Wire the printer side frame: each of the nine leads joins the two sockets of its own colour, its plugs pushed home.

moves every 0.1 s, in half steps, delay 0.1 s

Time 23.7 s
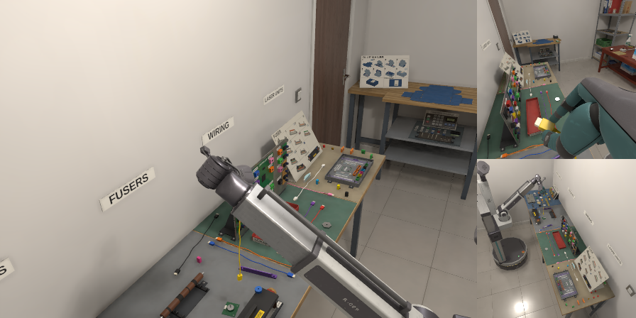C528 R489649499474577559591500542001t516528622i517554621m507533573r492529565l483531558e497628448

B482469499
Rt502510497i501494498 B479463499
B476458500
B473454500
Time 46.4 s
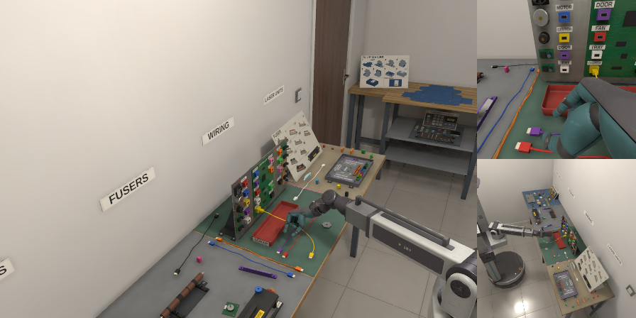C528 R540754560457576452425499566011t515526622i515569623m506536587r491531579l482532570e599717548

hold
R498500500
hold
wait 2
B500498500
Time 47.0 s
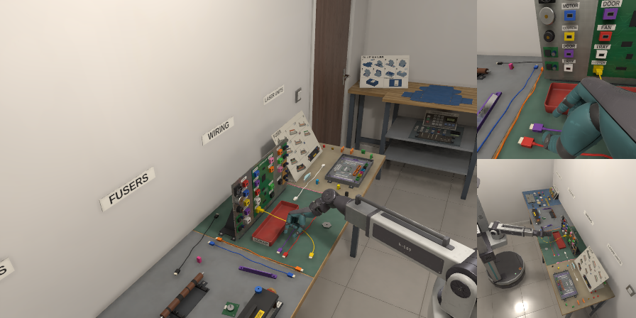C528 R540754560458577451424500565011t515526622i515569623m506536587r491531579l482532570e599717548

B501491500
B502482500
B503472500
B503463499
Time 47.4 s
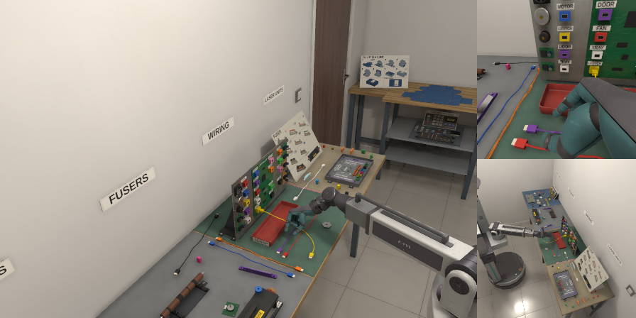C528 R542754566458577452424500565011t515526622i515569623m506536587r491531579l482532570e601717555

B504455499
B505448499
B506442499
B506437499
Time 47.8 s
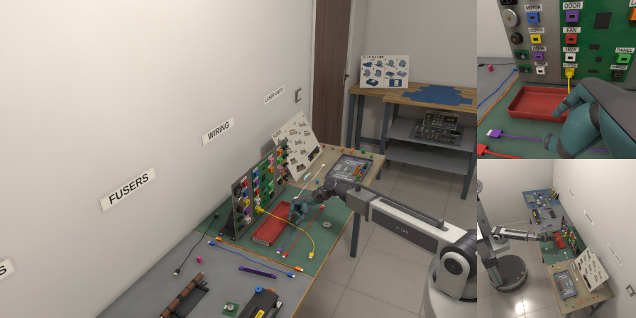C528 R548754588458577452424500565011t515526622i515569623m506536587r491531579l482532570e607717577

B507434499
B507432499
B507432499
B506433499
